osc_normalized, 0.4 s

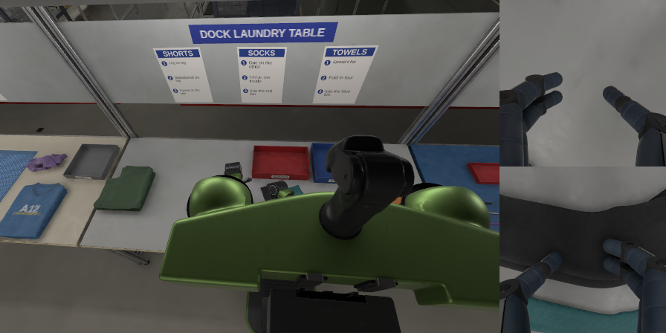R 357 77 20, 0 0 -100, 99 -15 0, 46, tips 0 -32 146, 12 31 147, -12 31 146. L 502 304 93, 37 17 -91, -82 -39 -41, 46, tips 0 32 145, 12 -31 146, -12 -31 147. Base. Camera -109 122 1248, 55 8 -83, 8 -100 -5

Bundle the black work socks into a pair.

[0.002, -0.002, -0.001, 0.000, 0.000, 0.000, 0.44, 0.000, 0.030, -0.001, 0.000, -0.030, 0.003, 0.000, -0.034, -0.001, 0.000, 0.000, 0.000, 0.000, 0.000, 0.000, 0.27, 0.000, 0.000, 0.000, 0.000, 0.000, 0.000, 0.000, 0.000, 0.000, 0.000, 0.000, 0.000]
